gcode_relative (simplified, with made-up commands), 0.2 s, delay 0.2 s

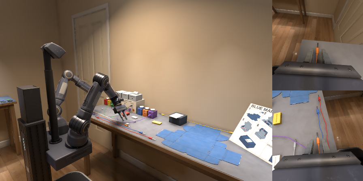R 438 -271 63, -4 -64 -76, -100 6 0, 27. L 447 304 63, 0 72 -69, 100 0 0, 27. Base. Camera -456 -1138 560, 75 63 -20, 64 -77 1

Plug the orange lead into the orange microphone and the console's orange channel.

T1 G91 G1 X-0.7 Y-2.8 Z-8.6 A0.0 B0.1 C1.0 S27.1
T2 G91 G1 X0.0 Y2.2 Z-8.6
